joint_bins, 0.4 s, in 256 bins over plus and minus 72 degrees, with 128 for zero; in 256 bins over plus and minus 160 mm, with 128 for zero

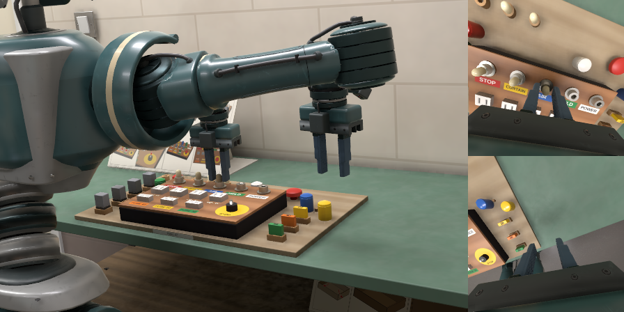R joints 118 74 -122 116 -86 83 -131, 384 -350 162, -1 -1 -100, -17 -99 1, 40. L joints 71 9 -77 75 70 -94 68, 497 1 82, 0 0 -100, 9 -100 0, 25. Torso joints 374. Base. Camera -730 -902 530, 79 55 -26, 55 -83 -9

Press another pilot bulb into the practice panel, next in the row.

128 128 128 128 128 128 128 92 134 129 133 130 132 121 128 58 128 128 128 128
